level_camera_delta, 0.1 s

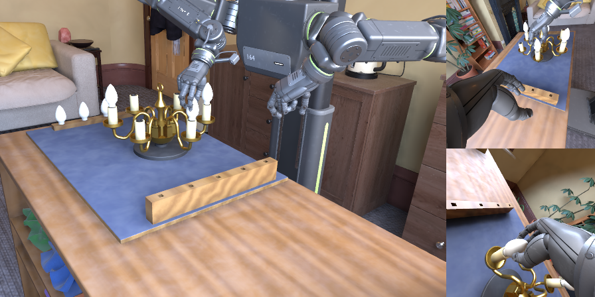R -69 329 1040, -10 99 -2, -42 -6 -91, 19, tips 10 24 103, 18 58 105, -1 52 104, -9 36 47, -19 35 42. L 161 272 849, 17 90 40, 99 -14 -9, 37, tips 12 -14 105, 20 -64 106, 5 -64 106, -9 -34 55, -18 -33 50. Base. Camera 521, 2 40 92, 100 -4 0

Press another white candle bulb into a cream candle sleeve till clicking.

R498504501501500499485t506531487i499482495m505487494r500500500l500500500 L499500499500500500500t500500500r500500499l500500500 B500500500
